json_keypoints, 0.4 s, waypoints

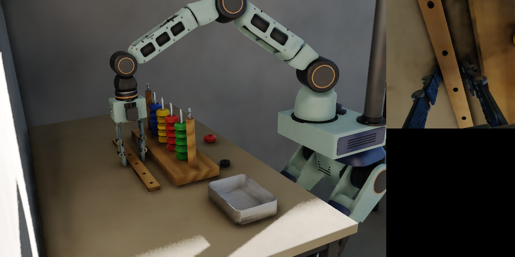R 626 -117 22, 1 -1 -100, -100 1 -1, 44. Base. Camera 892 929 484, -39 -86 -34, -90 43 -5
{"arm": {"points": [624.9, -116.2, 142.1, 657.9, -117.3, 22.3, 593.7, -116.5, 21.9]}, "base": [0.0, 0.0, 0.000]}

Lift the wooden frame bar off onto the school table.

{"arm": {"points": [623.9, -117.4, 180.3, 656.9, -118.3, 60.6, 593.4, -117.1, 59.9]}, "base": [0.2, 0.4, 0.000]}
